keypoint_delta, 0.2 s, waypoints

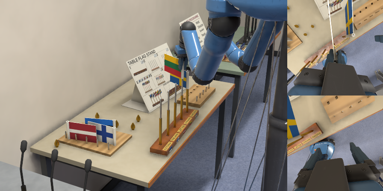R 380 832 2287, 0 100 0, 69 0 73, 94. L 198 762 2113, -8 97 24, 95 0 32, 14. Base. Camera 1865, 0 40 92, 100 1 0

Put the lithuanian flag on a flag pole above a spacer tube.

R500500500 L500519499488500496514500505 B500500500
